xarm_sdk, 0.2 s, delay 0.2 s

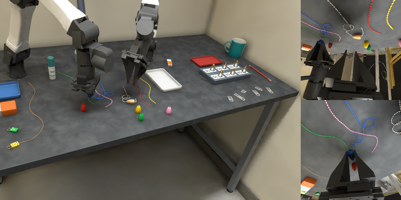R 321 -73 39, 0 0 -100, 58 82 0, 19. L 364 72 82, 40 -52 -76, 79 61 0, 23. Camera 1101 -306 582, -69 44 -57, 46 88 12
right.set_servo_cartesian([321.1, -72.7, 38.8, 179.9, -0.2, 144.7])
right.set_gripper_position(213)
left.set_servo_cartesian([363.8, 72.0, 82.0, 180.0, 40.9, 127.8])
left.set_gripper_position(259)

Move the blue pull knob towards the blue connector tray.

right.set_servo_cartesian([305.6, -116.5, 50.0, 180.9, -1.5, 190.0])
right.set_gripper_position(205)
left.set_servo_cartesian([364.0, 72.0, 82.1, 180.0, 40.8, 127.7])
